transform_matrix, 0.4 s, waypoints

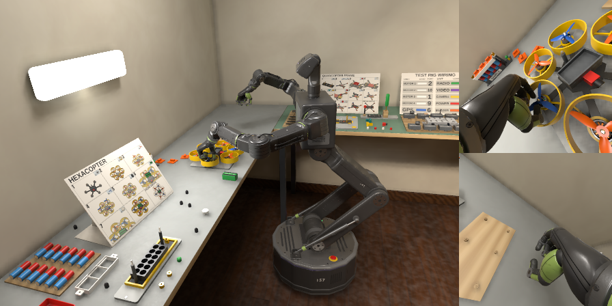R 399 -393 1009, 1 0 -100, 94 -34 1, 11, tips 17 29 106, 18 65 108, 6 44 74, -10 40 66, -21 39 59. L 589 113 861, -5 3 -100, -91 41 6, 7, tips 18 -31 107, 18 -62 108, 7 -44 71, -10 -41 61, -21 -39 55. Base. Camera 311 1711 1590, 9 -91 -39, -99 -7 -8
right matrix: 0.341 0.940 0.010 0.399 0.940 -0.341 0.004 -0.393 0.007 0.008 -1.000 1.009; gripper: 0.011; thumb: 0.017 0.029 0.106; index: 0.018 0.065 0.108; middle: 0.006 0.044 0.074; ring: -0.010 0.040 0.066; little: -0.021 0.039 0.059
left matrix: -0.415 -0.909 -0.050 0.589 -0.910 0.414 0.029 0.113 -0.006 0.058 -0.998 0.861; gripper: 0.007; thumb: 0.018 -0.031 0.107; index: 0.018 -0.062 0.108; middle: 0.007 -0.044 0.071; ring: -0.010 -0.041 0.061; little: -0.021 -0.039 0.055
base: 0.000 0.000 0.000

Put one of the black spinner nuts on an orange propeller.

right matrix: 0.341 0.940 0.011 0.399 0.940 -0.341 0.004 -0.393 0.007 0.009 -1.000 1.010; gripper: 0.010; index: 0.017 0.065 0.108; middle: 0.007 0.044 0.073
left matrix: -0.415 -0.909 -0.050 0.589 -0.910 0.414 0.029 0.113 -0.006 0.058 -0.998 0.863; gripper: 0.009; thumb: 0.018 -0.030 0.107; index: 0.018 -0.064 0.108; middle: 0.006 -0.044 0.074; ring: -0.010 -0.041 0.065; little: -0.021 -0.039 0.059
